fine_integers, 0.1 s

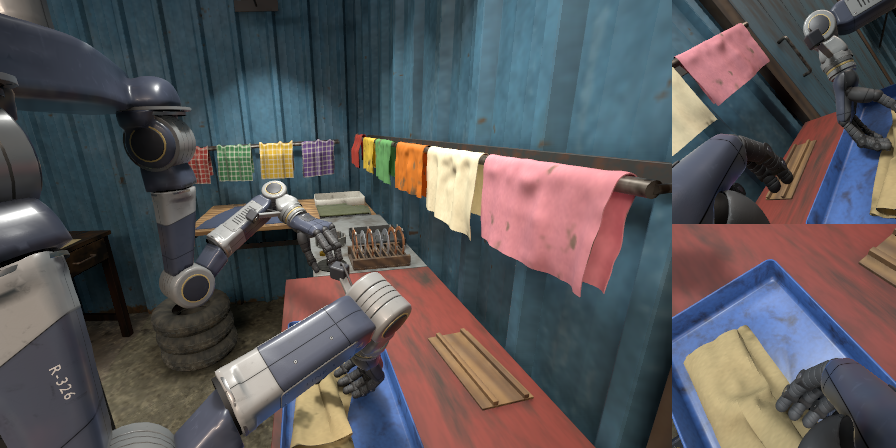R 376 -6 863, -66 17 -73, 69 53 -49, 46, tips 15 17 124, 21 77 125, 4 78 125, -13 78 122, -27 80 110. L 389 222 978, 27 -32 -91, -59 69 -42, 52, tips 15 -13 124, 24 -80 125, 7 -81 125, -10 -40 66, -21 -39 60. Base. Camera 357 -478 1290, 9 95 -29, 99 -11 -5
37595,-568,86343,-12241,-20745,2577,4575,1470,1683,12439,2108,7742,12544,419,7774,12518,-1258,7769,12195,-2728,8013,10964,38858,22178,97834,-10085,27493,-6100,5236,1494,-1326,12449,2359,-8049,12530,651,-8076,12542,-995,-3996,6612,-2115,-3867,5992,0,0,0

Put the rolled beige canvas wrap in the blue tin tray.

37606,-571,86335,-12240,-20749,2577,4872,1476,1492,12427,2104,7894,12536,422,7885,12505,-1251,8052,12089,-2729,8148,10954,38863,22201,97834,-10086,27491,-6115,5260,1508,-1339,12448,2356,-8029,12532,647,-8045,12542,-1001,-3987,6608,-2087,-3864,5991,2,5,-1
